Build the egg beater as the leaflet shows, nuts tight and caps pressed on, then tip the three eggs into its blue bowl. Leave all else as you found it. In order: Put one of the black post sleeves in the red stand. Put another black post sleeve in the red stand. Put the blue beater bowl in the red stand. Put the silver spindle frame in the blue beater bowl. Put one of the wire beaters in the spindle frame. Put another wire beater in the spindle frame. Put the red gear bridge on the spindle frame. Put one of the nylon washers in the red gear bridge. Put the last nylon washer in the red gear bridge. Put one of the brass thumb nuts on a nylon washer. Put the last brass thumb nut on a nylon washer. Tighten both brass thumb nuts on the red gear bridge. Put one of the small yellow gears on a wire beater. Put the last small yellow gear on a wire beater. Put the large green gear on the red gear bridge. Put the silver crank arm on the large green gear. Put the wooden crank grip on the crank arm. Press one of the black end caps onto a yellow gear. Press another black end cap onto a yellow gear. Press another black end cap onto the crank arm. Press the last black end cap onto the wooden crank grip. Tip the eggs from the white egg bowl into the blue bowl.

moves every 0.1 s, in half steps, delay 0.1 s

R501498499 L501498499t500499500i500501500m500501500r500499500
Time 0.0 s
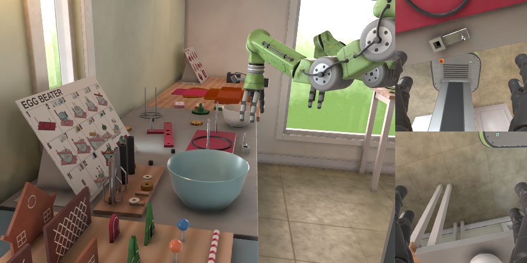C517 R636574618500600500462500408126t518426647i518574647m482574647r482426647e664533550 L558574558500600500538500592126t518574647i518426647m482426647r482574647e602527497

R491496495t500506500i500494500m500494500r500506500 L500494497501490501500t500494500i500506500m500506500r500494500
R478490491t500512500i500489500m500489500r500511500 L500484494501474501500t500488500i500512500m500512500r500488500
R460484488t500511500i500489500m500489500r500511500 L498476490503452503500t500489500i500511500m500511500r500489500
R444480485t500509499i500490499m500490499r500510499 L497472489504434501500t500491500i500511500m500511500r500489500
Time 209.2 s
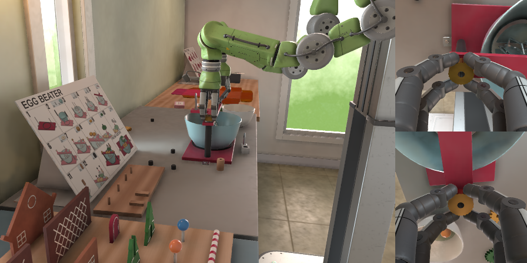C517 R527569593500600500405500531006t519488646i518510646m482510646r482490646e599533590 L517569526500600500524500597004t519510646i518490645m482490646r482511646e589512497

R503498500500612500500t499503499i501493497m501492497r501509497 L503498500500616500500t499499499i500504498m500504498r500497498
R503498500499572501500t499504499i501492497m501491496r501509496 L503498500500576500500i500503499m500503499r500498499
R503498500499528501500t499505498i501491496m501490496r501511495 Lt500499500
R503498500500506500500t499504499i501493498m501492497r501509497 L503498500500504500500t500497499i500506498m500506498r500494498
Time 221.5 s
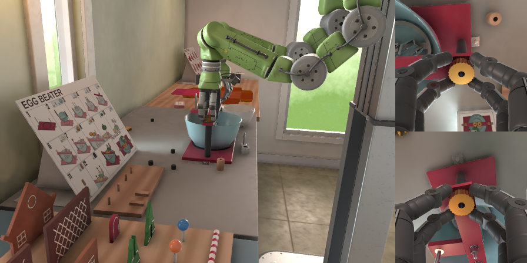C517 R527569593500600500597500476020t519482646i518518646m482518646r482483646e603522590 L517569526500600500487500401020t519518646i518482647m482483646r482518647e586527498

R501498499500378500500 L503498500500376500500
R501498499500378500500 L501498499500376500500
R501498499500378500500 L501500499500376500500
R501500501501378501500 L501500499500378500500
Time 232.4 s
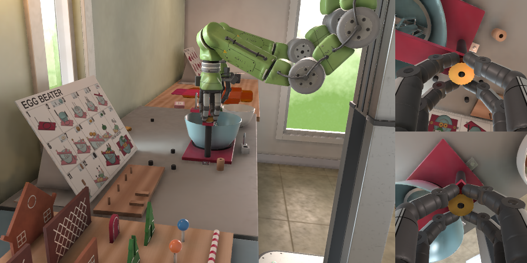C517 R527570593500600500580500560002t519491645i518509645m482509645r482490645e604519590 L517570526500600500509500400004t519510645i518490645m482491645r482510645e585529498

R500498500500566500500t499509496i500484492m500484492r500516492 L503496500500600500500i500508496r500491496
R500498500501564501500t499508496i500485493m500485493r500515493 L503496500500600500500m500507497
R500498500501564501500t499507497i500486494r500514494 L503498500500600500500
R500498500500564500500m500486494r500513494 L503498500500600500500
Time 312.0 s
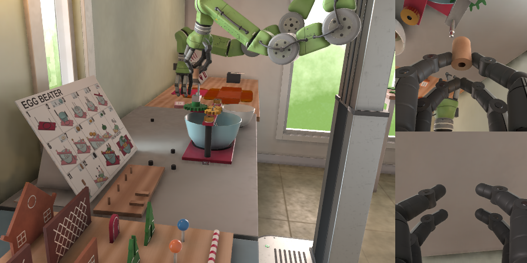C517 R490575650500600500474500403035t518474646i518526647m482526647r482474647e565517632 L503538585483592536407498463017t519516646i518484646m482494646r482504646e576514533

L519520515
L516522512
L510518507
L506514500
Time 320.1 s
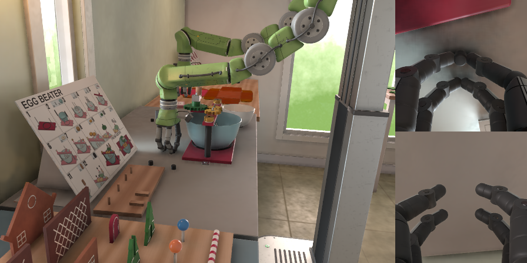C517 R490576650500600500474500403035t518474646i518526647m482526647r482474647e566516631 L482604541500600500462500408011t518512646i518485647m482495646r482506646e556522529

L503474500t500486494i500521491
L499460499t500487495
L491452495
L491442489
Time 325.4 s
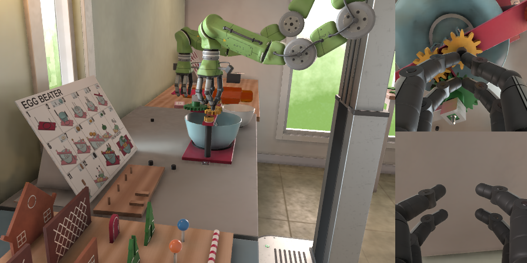C517 R490575650500600500474500403035t518474646i518526647m482526647r482474647e565516632 L518563556500600500438500422000t518507647i518491647m482494647r482508647e587517527

L504518498t500494496i500511495m500511494r500490495
L504524498t500490494i500516492m500517491r500485492
L503526497t500489495i500517492m500517491r500484492
L503526497r500485492
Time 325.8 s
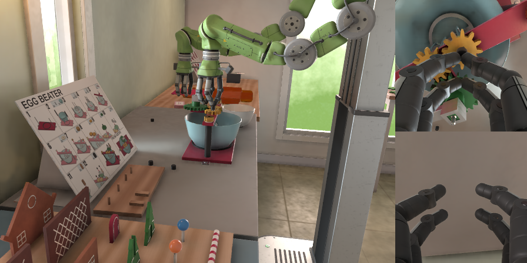C517 R491575650500600500474500403035t518474646i518526647m482526647r482474647e565516632 L518564556500600500438499422000t518507646i518491646m482495646r482507646e587517527

L503526497
Lt500489495
hold
hold
L503516497t500491496i500515494m500514493r500488494
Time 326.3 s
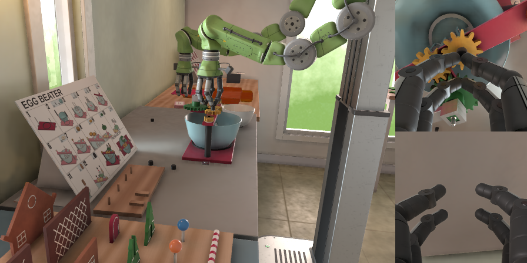C517 R491575650500600500474500403035t518474646i518526647m482526647r482474647e565516632 L518564556500600499438499422000t518507646i518491646m482496646r482506646e587517527

L503506497t500500499i500504498m500502497r500498498
L503498497t500510501i500492500m500488500r500510500
L503488497t500514501i500488501m500484501r500514501
L503478497t500515501i500487501m500486501
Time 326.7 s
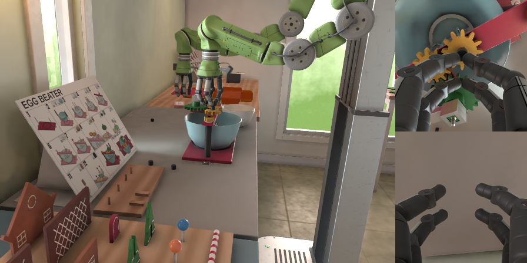C517 R490576650500600500474500403035t518474646i518526647m482526647r482474647e565516632 L517564556501600499438500422008t518512646i518489645m482490646r482511645e587517527

L504476498t500506501i500493501
L504484498t500501500
hold
L503498500
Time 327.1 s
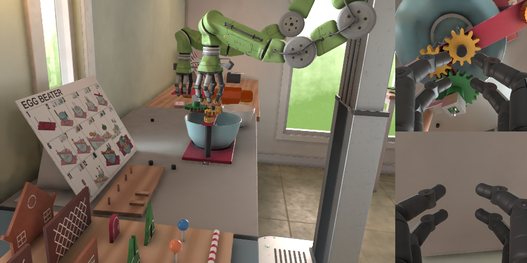C517 R491575650500600500474500403035t518474646i518526647m482526647r482474647e566516632 L518560556500600500438500422027t518522647i518479647m482480647r482521647e587515527

hold
L500498497
L491496486501506501500
L476492473501512501500
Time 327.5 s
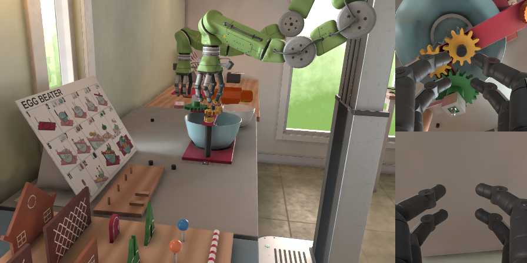C517 R490576650500600500474500403035t518474646i518526647m482526647r482474647e565516632 L517560556500600500438500422027t518521647i518479647m482479647r482521647e587515527

L455496452500524500500
L438506431500534500500
L430524419500546500500
L430542416499556501500
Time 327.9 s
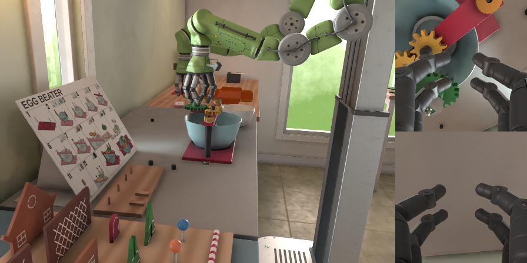C517 R490575650500600500474500403035t518474646i518526647m482526647r482474647e565516632 L507560545500600501424501435027t518521647i518479647m482479647r482521647e582513527

L434558417499560501500
L446570419500562503500
L460580422500562503500
L470588422500560503500
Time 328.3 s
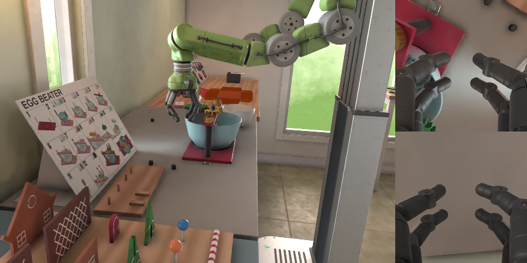C517 R490576650500600500474500403035t518474646i518526647m482526647r482474647e566516631 L494573528501600501404501474027t518521647i518479647m482479647r482521647e572514524

L483588426499552504500
L493584430499544504500
L501568445499530501500
L502548462499516501500
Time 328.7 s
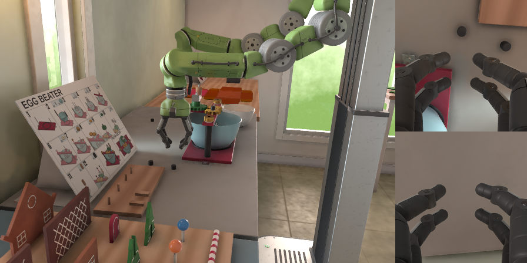C517 R490575650500600500474500403035t518474646i518526647m482526647r482474647e566516631 L490591513500600501400500509027t518521647i518479647m482479647r482521647e567518519

L503524481
L504510493
L503500500
hold
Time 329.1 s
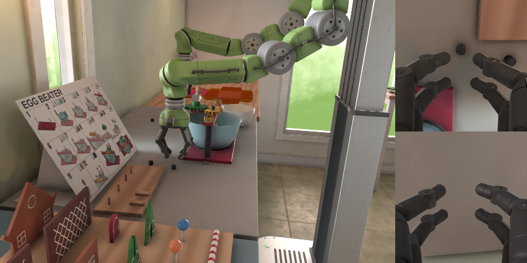C517 R490575650500600500474500403035t518474646i518526647m482526647r482474647e566516631 L490596509500600500401500513027t518521647i518479647m482479647r482521647e566519518

hold
hold
hold
L501500501
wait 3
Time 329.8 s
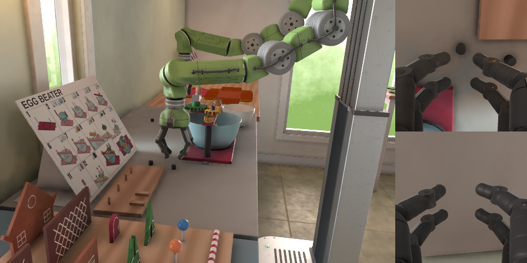C517 R490575650500600500474500403035t518474646i518526647m482526647r482474647e566516631 L490596509500600500401500513027t518521647i518479647m482479647r482521647e566519518

L503508500500502500500t500499500i500501500m500501500r500499500
L504520498
L504528498
L501528499
L501522499
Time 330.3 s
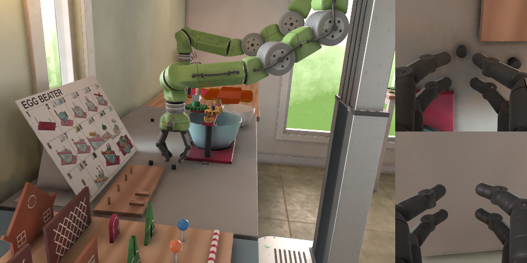C517 R490575650500600500474500403035t518474646i518526647m482526647r482474647e566516631 L491600509500600500401500514025t518520647i518480647m482480646r482520647e566520518

L503516500
L501510501
L504506501
L503502500
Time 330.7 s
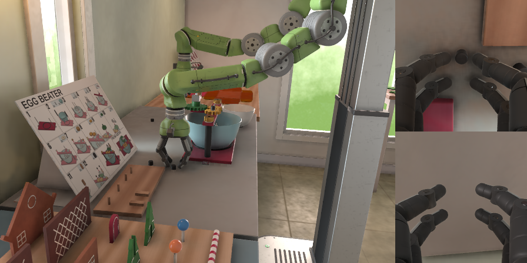C517 R490575650500600500474500403035t518474646i518526647m482526647r482474647e566516631 L490604509500600500401500513025t518520647i518480647m482480646r482520647e565521517

hold
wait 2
Lt500495500i500505500m500505500r500495500
hold
Lt500495500i500505500m500505500r500495500
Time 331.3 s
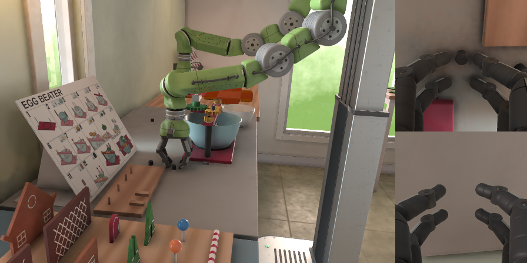C517 R490575650500600500474500403035t518474646i518526647m482526647r482474647e566516631 L490604509500600500401500513023t518519647i518481647m482481647r482519647e565521517

Lt500495500i500505500m500505500r500494500
Lt500495500i500505500m500505500r500495500
Lt501500500i500501500m500505500r500494500
Lt500501500m500505500r500494500
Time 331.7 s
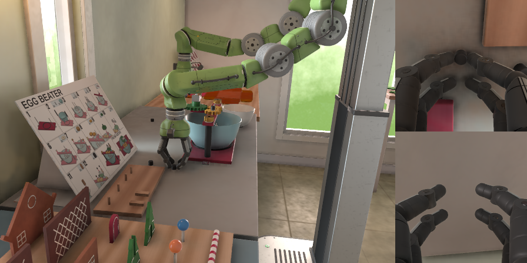C517 R490575650500600500474500403035t518474646i518526647m482526647r482474647e566516631 L491604509500600500401500513013t518514647i518485647m482487647r482512647e565521517

Lm500505500r500494500
Lm500505500r500495499
Lt500495498i500506498m500503498r500496498
Lt500490496i500514494m500510494r500489494
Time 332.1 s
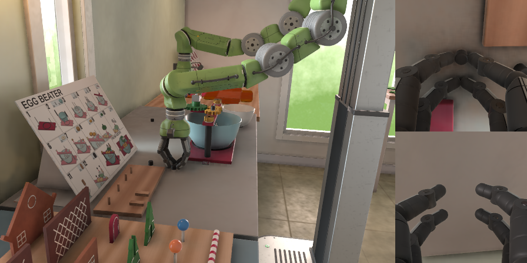C517 R490575650500600500474500403035t518474646i518526647m482526647r482474647e566516631 L491604509500600500401500513015t518515647i518485647m482492647r482506647e565521518

Lt500486494i500520491m500517490r500483490
L500488500t500486494i500521491m500518491r500482490
L500470500
L503456508
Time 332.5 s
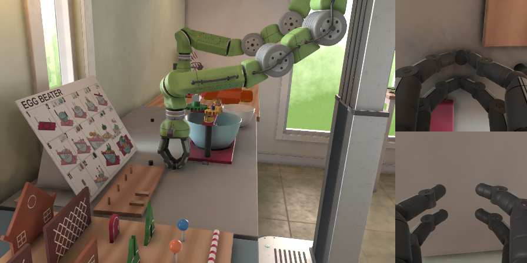C517 R490575650500600500474500403035t518474646i518526647m482526647r482474647e566516631 L490604509500600500401500513010t518513646i518487646m482494645r482505645e565521518

L507450519
L512438538
L514418556
L521406567500504500500
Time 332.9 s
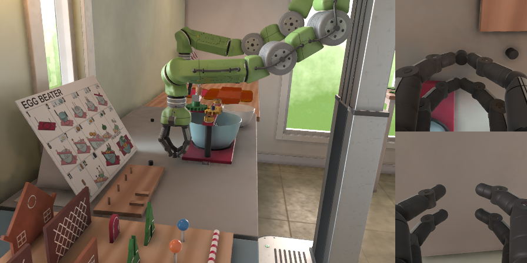C517 R490575650500600500474500403035t518474646i518526647m482526647r482474647e566516631 L491593513500600500401500513010t518513646i518487646m482494645r482505645e568519519

L528400571500508500500
L538402572501512499500
L548406572501514499500
L562418574501516499500
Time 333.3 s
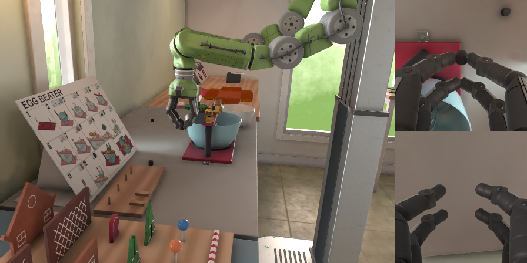C517 R490576650500600500474500403035t518474646i518526647m482526647r482474647e565516632 L497574527499600500402499518010t518513646i518487646m482494645r482505645e575515523

L574434579500516497500
L579454589500516497500
L575470599500516497500
L567484605501516499500
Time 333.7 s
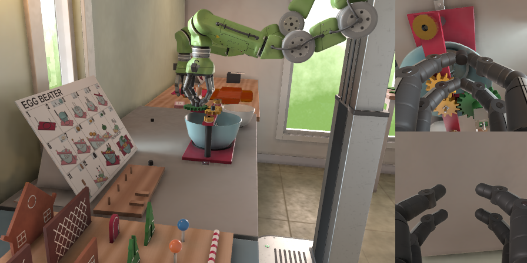C517 R490575650500600500474500403035t518474646i518526647m482526647r482474647e565516632 L510559544499600500404499529010t518513646i518487646m482494645r482505645e585511525

L560492607501514499500
L549496595501510499500
L537500573501508499500
L522500547
